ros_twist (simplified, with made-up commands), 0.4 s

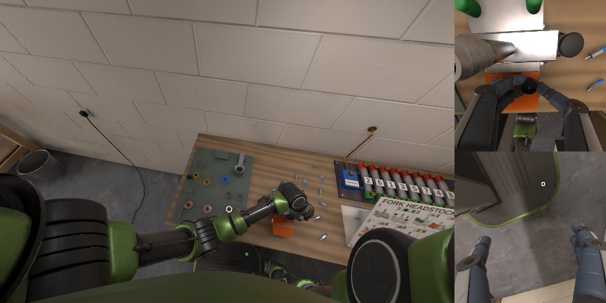R 32 -207 537, 8 -3 -100, 95 -29 9, 126, tips 0 -75 146, 12 74 147, -12 74 147. L 297 -278 901, 0 0 -100, -26 -97 0, 15, tips 0 17 144, 12 -15 146, -12 -15 146. Base. Camera 101 4 1726, 53 5 -84, 8 -100 0

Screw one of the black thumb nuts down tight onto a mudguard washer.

right_twist: {linear: {x: 0.000, y: 0.000, z: 0.000}, angular: {x: 0.00, y: 0.00, z: 0.00}}
right_gripper: {position: 0.126}
right_thumb: {thumb_x: 0.000, thumb_y: 0.000, thumb_z: 0.000}
right_index: {index_x: 0.000, index_y: 0.000, index_z: 0.000}
right_middle: {middle_x: 0.000, middle_y: 0.000, middle_z: 0.000}
left_twist: {linear: {x: 0.000, y: 0.002, z: 0.000}, angular: {x: -0.01, y: 0.00, z: -0.22}}
left_gripper: {position: 0.000}
left_thumb: {thumb_x: 0.000, thumb_y: 0.000, thumb_z: 0.000}
left_index: {index_x: 0.000, index_y: 0.000, index_z: 0.000}
left_middle: {middle_x: 0.000, middle_y: 0.000, middle_z: 0.000}
cmd_vel: {linear: {x: 0.000, y: 0.000}, angular: {z: 0.000}}
